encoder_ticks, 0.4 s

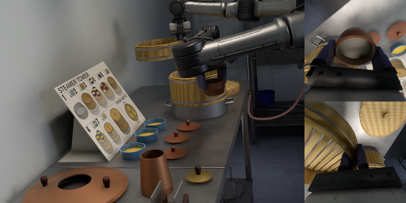R joints 86 38 -72 50 77 -100 -101, 674 -418 254, 0 0 -100, -93 -36 0, 13. L joints 80 19 -87 109 81 -93 54, 430 2 169, 0 0 -100, 58 81 0, 86. Torso joints 294. Base. Camera 26 1503 557, 39 -88 -27, -92 -36 -13
3026,2484,1229,2614,2929,914,897,13,2956,2264,1063,3293,2966,985,2666,86,294,0,0,2048

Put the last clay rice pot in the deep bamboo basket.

3029,2486,1231,2615,2929,915,896,0,3048,2191,1107,3195,3061,942,2526,75,291,0,0,2048
